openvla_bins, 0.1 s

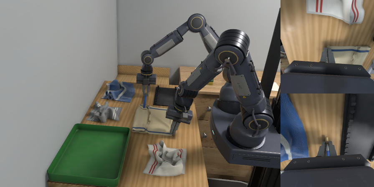R 33 1 1497, -3 89 46, 100 6 -6, 12. L 151 175 1175, -23 85 47, -96 -27 1, 2. Base. Camera 706, 2 -89 -46

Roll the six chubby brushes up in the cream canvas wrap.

128 128 128 128 128 128 16 128 128 128 128 128 128 0 128 128 128
